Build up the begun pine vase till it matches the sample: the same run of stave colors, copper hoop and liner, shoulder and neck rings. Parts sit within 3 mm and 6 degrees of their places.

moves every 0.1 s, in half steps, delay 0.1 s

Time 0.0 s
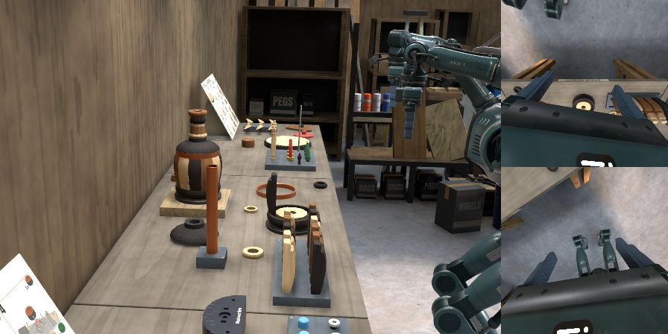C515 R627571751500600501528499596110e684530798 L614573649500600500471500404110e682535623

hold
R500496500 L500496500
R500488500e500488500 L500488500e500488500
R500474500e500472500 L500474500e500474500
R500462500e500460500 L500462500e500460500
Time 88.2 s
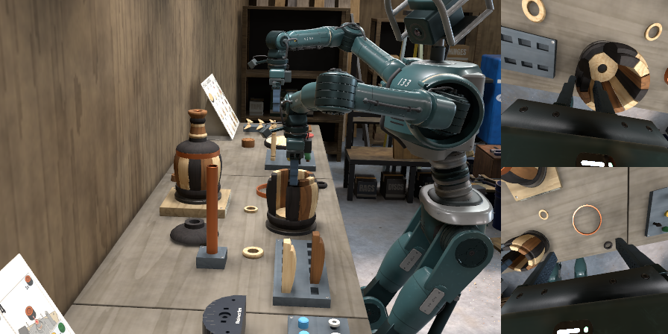C515 R524572728501600500507500600110e588516769 L535607640500600500506500600034e550534569

L493460438500484500500
L489468407500468500500e548484424
L487476386500450500500
L490484377499438499500
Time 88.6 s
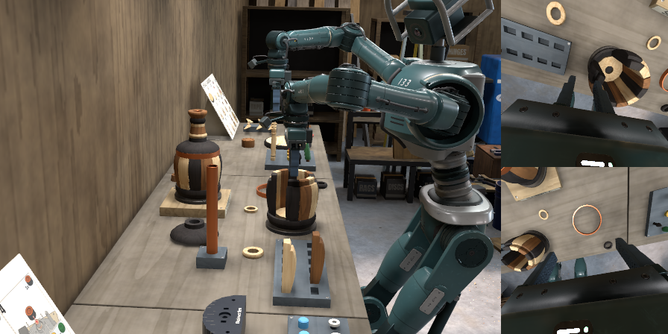C515 R524572728501600500507500600110e588516769 L533598628500600500494500600034e556531558

L488490376499432499500
L487494374499430499500e574514424
L487498374499428499500e575516433
L488502376499428499500e572522442
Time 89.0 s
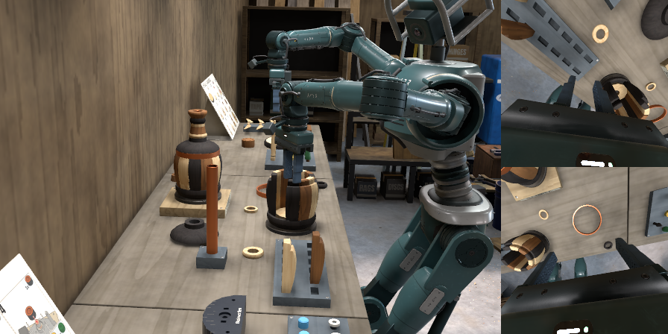C515 R525572728501600500507500600110e588516769 L531595602500600500448500586034e572533540

L487504374497428500500e568524452
L487508374499430501500e565524460
L488512376500432500500
L487516377500434500500
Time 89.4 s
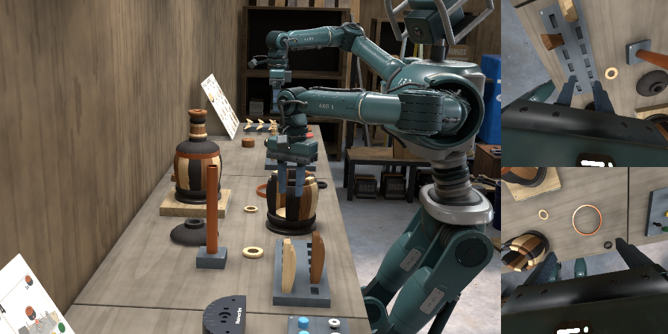C515 R525572728501600500507500600110e588516769 L528596576500600501412500548034e587538529

L488524384499442499500
L489534398497462500500
L492540424497480500500
L496540458497492500500
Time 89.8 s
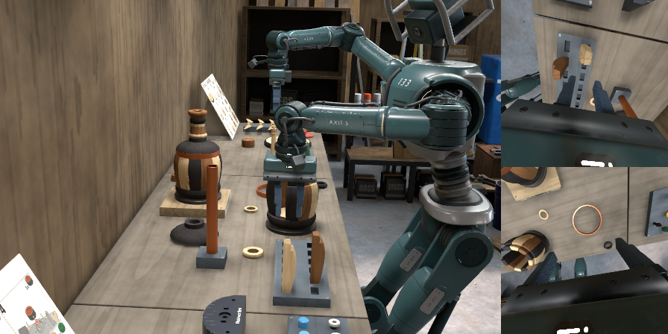C515 R525572728501600500507500600110e588516769 L525601552500600501400500510034e595543524

L498534484
L500520497500500500500
L500508500
hold
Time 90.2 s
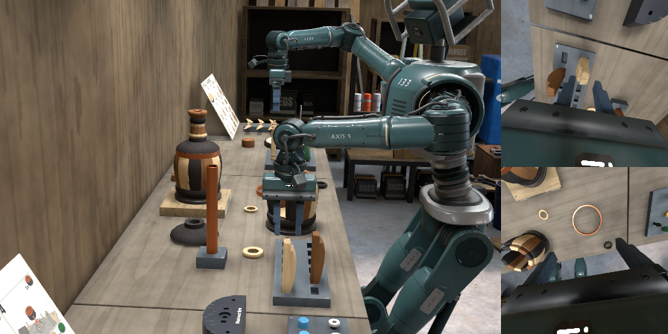C515 R525572728501600500507500600110e588516769 L525608546500600500400500506034e596545524

hold
L500512500
L500526500
L500532500
